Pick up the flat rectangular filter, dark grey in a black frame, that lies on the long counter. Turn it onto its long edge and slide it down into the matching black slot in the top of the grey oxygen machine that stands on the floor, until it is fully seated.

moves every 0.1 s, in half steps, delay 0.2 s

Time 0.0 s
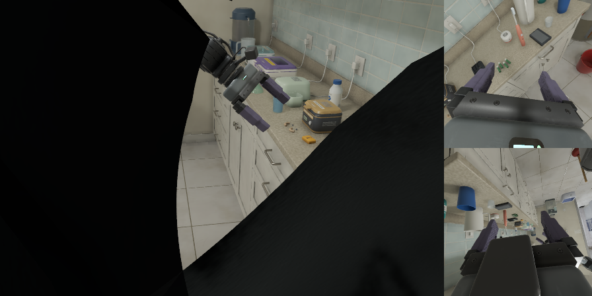C527 R554596319508570571400504507094e489502246 L533583459576561478446542427094e421505509

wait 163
B500502500
B502509500
B504521500
B507534500
B509546500
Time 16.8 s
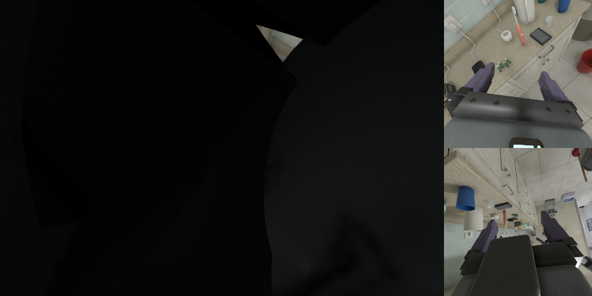C527 R554596321508570571400504507094e489502247 L533583461576561478446542427094e421505510

B511554499
B512558499
B512558500
B511557500
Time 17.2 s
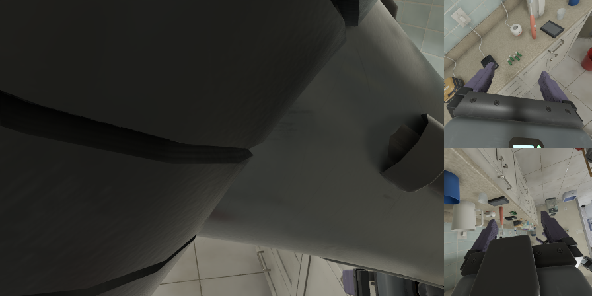C527 R554596343508570571400504508094e490502267 L534583483576561478446542427094e422505530

B510552500
B509544500
B507533500
B504520499
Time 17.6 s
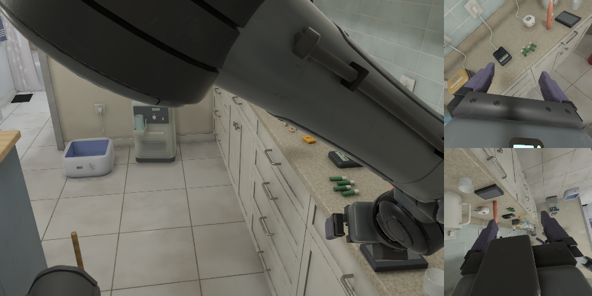C527 R555596368508570571400504508094e490502292 L535583508576561478446542428094e423505555

B501508499
hold
hold
hold
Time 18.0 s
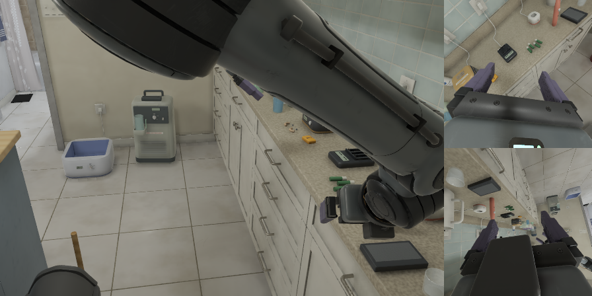C527 R555596375508570571400504508094e491502303 L535583516576561478445542428094e424505566

hold
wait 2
R512494514493516508493
R526488527485532518500
R538482540479546523500
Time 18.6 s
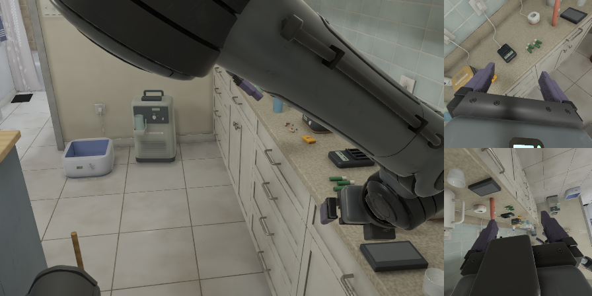C527 R555596375508570571400504508094e491502302 L535583515576561478446542428094e424505566

R545480548476558527500
R547476552475564525500
R549474551475566521500
R549476551477568517500
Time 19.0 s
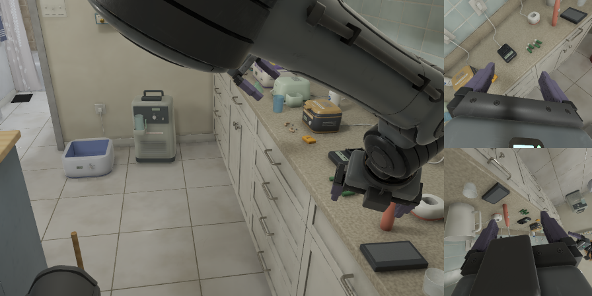C527 R563593383517581555409491541087e495503307 L535583515576561478446542428094e424505566

R549476551480570513500
R548474549483570510500
R547474547484568504500
R539478542487560501500
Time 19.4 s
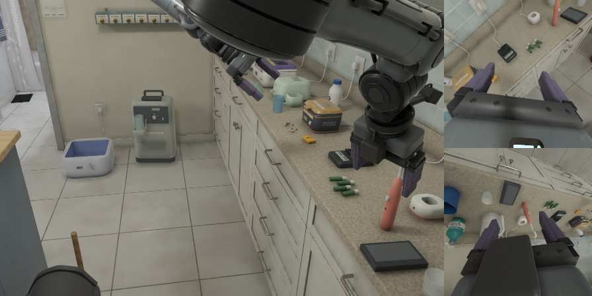C527 R574587395527592529444491582087e507504321 L535583516576561478446542428094e424505566

R529482532488546500500
R514490517493526499500
hold
R499502498
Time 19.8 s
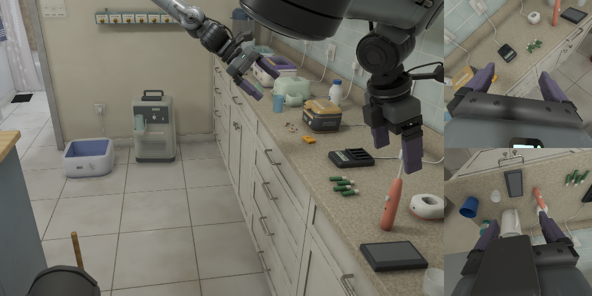C527 R582582403533594506485499599087e516504341 L535583516576561478446542428094e424505566

hold
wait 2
R499502498
hold
hold
